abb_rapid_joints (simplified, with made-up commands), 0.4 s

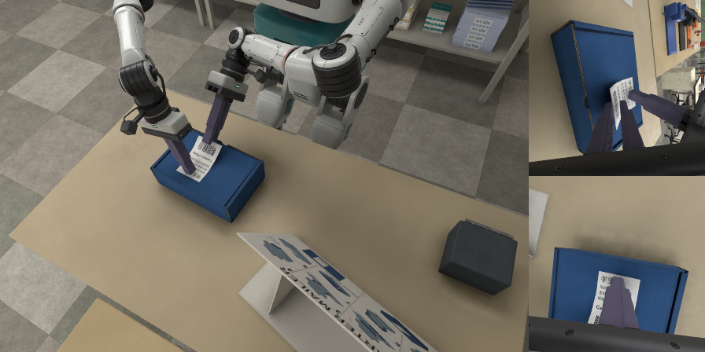R joints 90 17 -95 67 -79 68 -134, 578 -17 93, 7 31 -95, 5 -95 -31, 0. L joints 90 6 -106 113 -143 95 24, 486 -17 114, 76 4 -65, 64 3 76, 12. Torso joints 342. Base. Camera 875 469 823, -43 -35 -83, -56 83 -6
T_ROB_R: MoveAbsJ [89.6,16.8,-95.4,66.7,-79.1,68.3,-134.3], v10, fine, tool0;
T_ROB_R: g_MoveTo 0.0;
T_ROB_L: MoveAbsJ [89.6,6.3,-106.2,113.1,-142.8,95.3,24.4], v10, fine, tool0;
T_ROB_L: g_MoveTo 12.2;
Set_torso [342.4];
Set_base [0.0,0.0,0.0];

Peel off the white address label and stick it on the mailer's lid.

T_ROB_R: MoveAbsJ [88.9,16.5,-95.8,66.2,-79.4,67.7,-134.6], v20, fine, tool0;
T_ROB_R: g_MoveTo 0.3;
T_ROB_L: MoveAbsJ [92.5,5.8,-105.2,116.4,-139.4,97.7,26.5], v60, fine, tool0;
Set_torso [341.6];
Set_base [0.1,0.0,0.0];
